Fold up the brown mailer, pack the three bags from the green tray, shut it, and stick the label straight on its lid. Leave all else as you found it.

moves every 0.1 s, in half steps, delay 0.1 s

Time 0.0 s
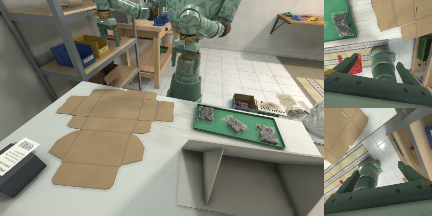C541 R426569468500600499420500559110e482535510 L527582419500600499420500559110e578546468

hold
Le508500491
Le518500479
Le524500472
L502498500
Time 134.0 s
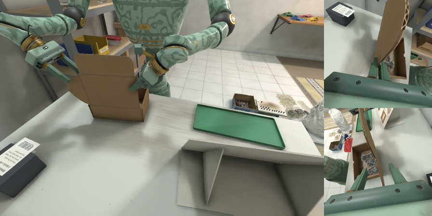C541 R416565374570571487482500402060e392533452 L471577369430571509513501599006e559532416

R455480473500538500500
R461498449500556500500
R465504440498566500500
R469516451498558500500
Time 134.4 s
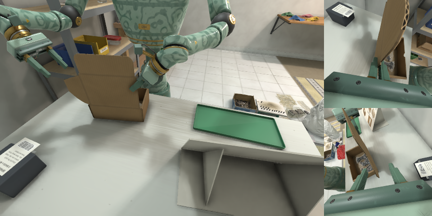C541 R406561367562571467453500412060e392535455 L471577369430571509513501599006e559532416

R484542476e527518507
R500566498500506502500e526514503
R507576505500496502500e522512502
R508564512500490500500
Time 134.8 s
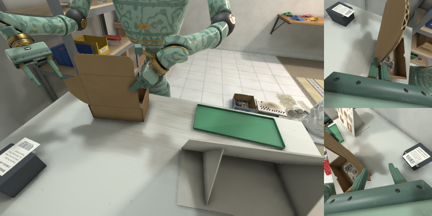C541 R404571363555570456438500422060e396538456 L471577369430571509513500599006e559532416

R509536524500480500500
R514510533500470500500
R523504539500464502500
R529500536500464502500
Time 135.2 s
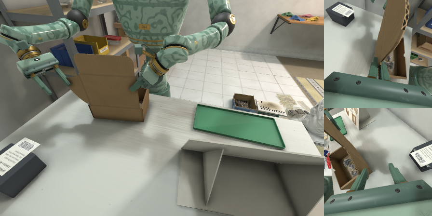C541 R406577368562570465451500413060e395537456 L471577369430571509513501599006e559532416

R536500534500464500500
R545500529500464500500
R553500523502462500500
R554500515500468500500
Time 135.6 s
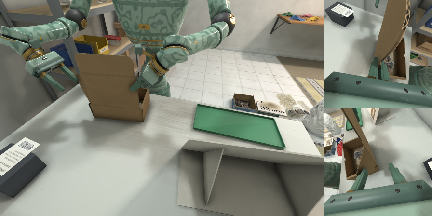C541 R414577375569571483476499403060e396536453 L471577369430571509514501599006e559532416

R551498508500482498500
R547498501
R544496493500500500500
R539496487
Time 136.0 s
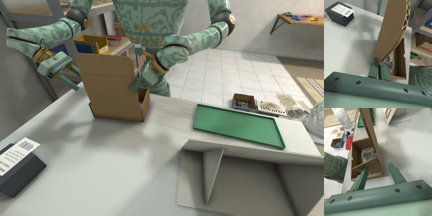C541 R424577376570571492488500401060e400537452 L471577369430571509513500599006e559532416

R538496483
R531496486
hold
R506498499
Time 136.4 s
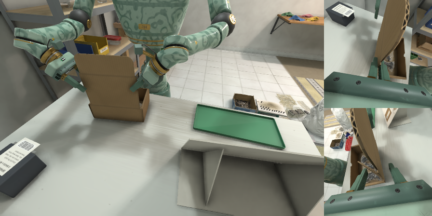C541 R431576373570571491488500401060e403537450 L471577369430571509513500599006e559532416

hold
hold
R500500500500500500460
R500500500500500500460
R500500500500500500460
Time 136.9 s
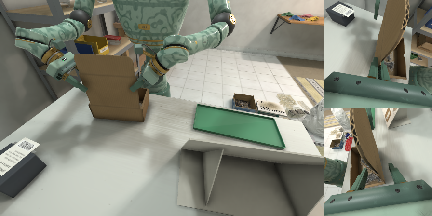C541 R431576373570571491488500401031e403537450 L471577369430571509513500599006e559532416

R500500500500502500479
R500500500498502500500 L500500500498498502500
R500500508483502503500e510524533 L500502508483498503500
R501502515467504504500 L501504516468498506500
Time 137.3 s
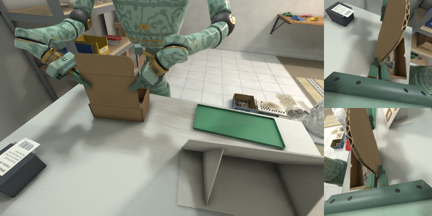C541 R431576373570571491490498401007e403538452 L471577369430571508513503599006e561533418

R503506515458504504500 L502506519460498506500
R502508511456504505500 L502508513458498506500
R501512504456506505500 L501512506458498506500
R500514500456504505500 L500516502458498506500
